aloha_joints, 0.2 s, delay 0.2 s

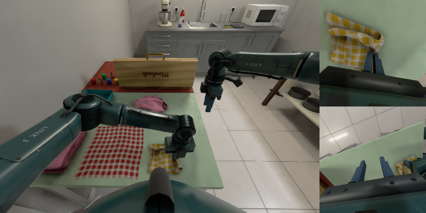R joints 101 35 -112 79 -75 82 -43, 527 -218 963, -9 -2 -100, -99 12 9, 39. L joints 76 -1 -105 86 76 -78 96, 362 -70 816, -1 6 -100, 8 -99 -6, 4. Torso joints 415. Base. Head 0 43. Camera 113 0 1348, 73 0 -68, 0 -100 0
[1.318, -0.013, -1.834, 1.509, 1.333, -1.364, 1.667, 0.04, 1.763, 0.613, -1.947, 1.383, -1.318, 1.423, -0.743, 0.36, 0.415, 0.000, 0.000, 0.000, -0.001, 0.752]

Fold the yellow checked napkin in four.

[1.399, 0.051, -1.801, 1.622, 1.386, -1.406, 1.647, 0.00, 1.761, 0.613, -1.947, 1.383, -1.319, 1.421, -0.743, 0.36, 0.417, 0.000, 0.000, 0.000, -0.001, 0.752]
